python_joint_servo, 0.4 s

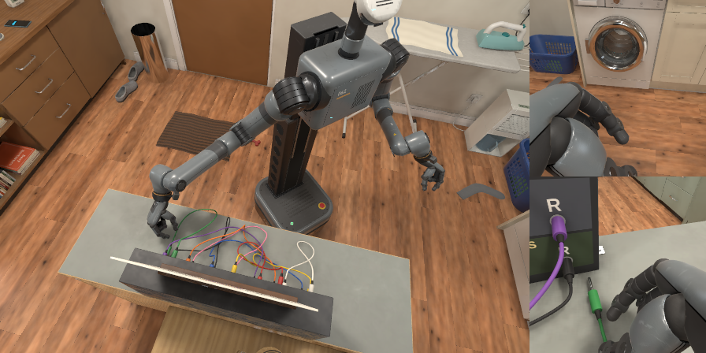R joints -27 18 69 93 49 -66 22, 105 -743 45, 46 19 -87, 14 -98 -15, 11, tips 17 27 124, 25 66 125, 6 44 75, -13 40 67. L joints -13 25 -26 126 -19 -80 115, 482 239 87, 48 -30 -83, -35 -93 14, 12, tips 17 -27 123, 25 -66 125, 6 -44 75, -13 -40 67. Torso joints 717. Base. Camera 594 -684 1076, -43 31 -85, 52 85 5
right.servo_j([-0.476, 0.319, 1.212, 1.622, 0.853, -1.145, 0.383])
right.gripper.move(0.011)
right.move_thumb(0.017, 0.027, 0.124)
right.move_index(0.025, 0.066, 0.125)
right.move_middle(0.006, 0.044, 0.075)
right.move_ring(-0.013, 0.040, 0.067)
left.servo_j([-0.219, 0.439, -0.461, 2.191, -0.336, -1.404, 2.002])
left.gripper.move(0.012)
left.move_thumb(0.017, -0.027, 0.123)
left.move_index(0.025, -0.066, 0.125)
left.move_middle(0.006, -0.044, 0.075)
left.move_ring(-0.013, -0.040, 0.067)
torso.move(0.717)
base.move(0.000, 0.000, 0.000)

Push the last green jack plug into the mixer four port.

right.servo_j([-0.442, 0.274, 1.206, 1.668, 0.721, -1.121, 0.532])
right.gripper.move(0.010)
right.move_thumb(0.017, 0.028, 0.124)
right.move_index(0.025, 0.065, 0.125)
right.move_ring(-0.013, 0.040, 0.066)
left.servo_j([-0.219, 0.439, -0.461, 2.190, -0.335, -1.404, 2.001])
left.move_thumb(0.017, -0.026, 0.123)
left.move_middle(0.006, -0.044, 0.074)
